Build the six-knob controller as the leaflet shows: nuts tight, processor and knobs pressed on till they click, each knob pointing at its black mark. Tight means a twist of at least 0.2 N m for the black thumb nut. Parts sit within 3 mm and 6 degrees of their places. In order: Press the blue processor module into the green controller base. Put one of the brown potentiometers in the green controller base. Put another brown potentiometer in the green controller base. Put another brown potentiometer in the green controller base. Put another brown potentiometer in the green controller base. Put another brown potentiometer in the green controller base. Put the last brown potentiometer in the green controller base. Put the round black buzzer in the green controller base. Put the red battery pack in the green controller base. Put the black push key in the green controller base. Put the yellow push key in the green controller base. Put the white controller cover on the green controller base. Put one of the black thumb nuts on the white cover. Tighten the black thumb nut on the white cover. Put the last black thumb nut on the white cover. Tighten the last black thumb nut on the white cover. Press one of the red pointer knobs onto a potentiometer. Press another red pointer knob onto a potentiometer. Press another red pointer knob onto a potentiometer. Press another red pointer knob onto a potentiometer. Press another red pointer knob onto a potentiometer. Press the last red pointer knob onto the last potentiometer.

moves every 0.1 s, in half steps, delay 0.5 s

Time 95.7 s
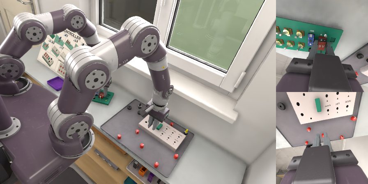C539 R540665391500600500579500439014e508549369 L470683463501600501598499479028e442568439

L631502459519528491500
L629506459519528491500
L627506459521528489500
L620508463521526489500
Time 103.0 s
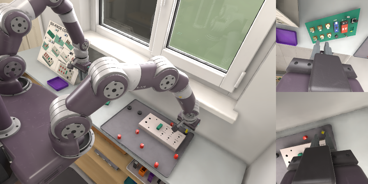C539 R589677405528590532575500434024e528575367 L442664465501600501580500440018e422546437

R509532511500496498500
R504518508
hold
hold
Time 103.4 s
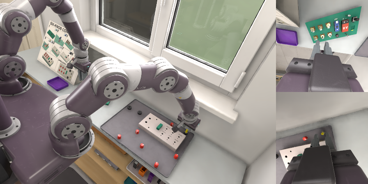C539 R590679406527590534578501437024e529579366 L442664465500600501580500440018e422546438

hold
hold
hold
R498498498500498500476
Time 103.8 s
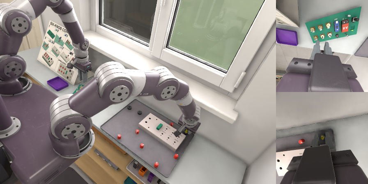C539 R592685407526590535580501440024e531584367 L442664465500600501580500440018e422546438

hold
hold
hold
R494482494 L486500507
R485452483 L465500524
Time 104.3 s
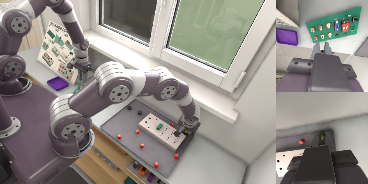C539 R592685407526590535580500440024e531584367 L442664465500600501580500440018e422546438

R465426480500504500500 L450498535
R440410491500510502500 L446498537
R417412511498512502500 L456498530
R402426530498514502500 L477500515
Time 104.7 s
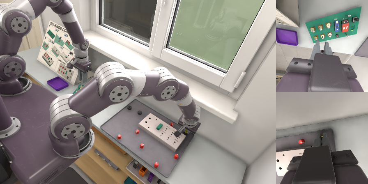C539 R591685407526590535580500440009e530583367 L441664466500600501580500440018e421546438

R397438544498514502500 L494500504
R395444552500514504500
R405452549500512504500
R424462538500510502500
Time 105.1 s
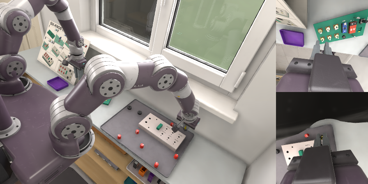C539 R583669405528590534577500436009e520565365 L432664473501600500580500440018e415546442

R436470530500508502500
R440472531500508502500
R428470538500510502500e442486507
R405466547500514500500e427484510
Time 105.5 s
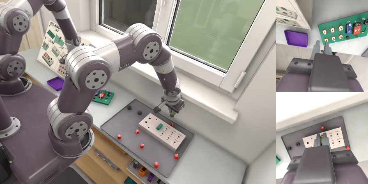C539 R561656414531590530570500428009e507548372 L430664474500600500580500440018e415547443

R389476554500514500500
R383494557500514500500
R383518555500514502500
R387534556500514502500
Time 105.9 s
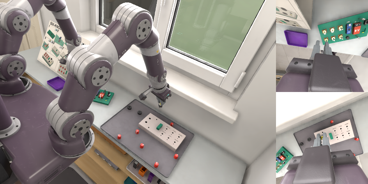C539 R550650420532591528566500425009e501542374 L430664474500600501580500440018e415547443

R387542556502514502500
R389544554502516502500
R387546552502516502500
R387548552502514500500
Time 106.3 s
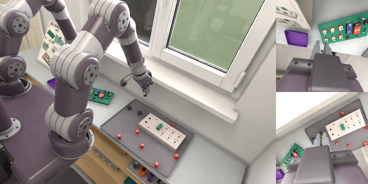C539 R525646433536590524556499417009e483543379 L430664474500600501580500440018e415547442

R397556548502512500500
R409568543502514500500
R438574529502510502500
R471572510502504502500
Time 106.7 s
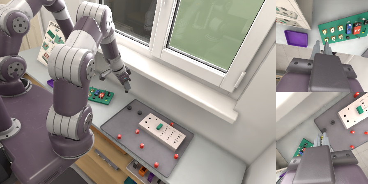C539 R502655446539590519546499411009e471552390 L430664474500600501580500440018e415547442

R492558500
R498540496
R498524496
R498512496
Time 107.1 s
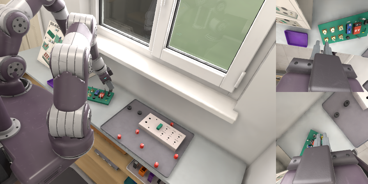C539 R483666455542589516537499407009e462562399 L430664474500600501580500440018e415547442

R500504498
hold
hold
hold
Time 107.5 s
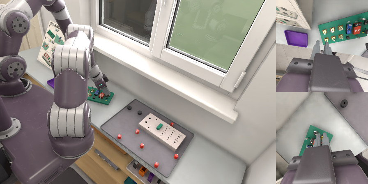C539 R479679457542590516536500407009e459573404 L430664474500600501580500440018e415547442

hold
hold
R502500496 L502498496
hold
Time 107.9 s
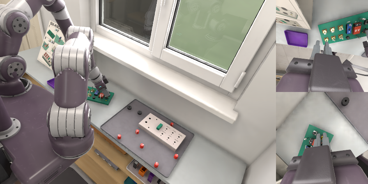C539 R479680457541590516536500407009e459573404 L430664474500600501580500440018e415547442

R500498496 L502498496
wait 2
R500504496498500500500
R502510496
R502510498
R500506498
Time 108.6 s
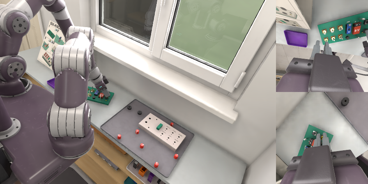C539 R479680456541590516536500407009e459573404 L430664474500600501580500440018e415547442

R500506498
R500508496
R500506496
hold
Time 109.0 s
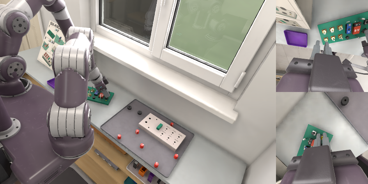C539 R480682456542590515536499407009e459575405 L430664474500600501580500440018e415547442

hold
R500500496500500500514
R500500496500500500509
hold
